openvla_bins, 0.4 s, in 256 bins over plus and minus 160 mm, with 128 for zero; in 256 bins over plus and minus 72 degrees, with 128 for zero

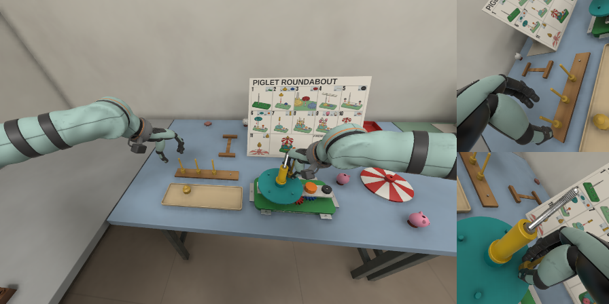R 192 65 502, 2 75 66, -34 -62 71, 9, tips 13 27 104, 20 48 105, 5 49 105. L -175 9 515, 6 75 66, -61 55 -57, 41, tips 12 -13 104, 20 -66 105, 6 -66 105. Base. Head 11 26. Camera 470, -5 -74 -67

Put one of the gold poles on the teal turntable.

128 128 128 128 128 128 24 128 120 130 129 132 129 128 131 129 158 125 133 129 138 137 94 128 123 128 128 132 128 128 132 128 128 128 128 128 128
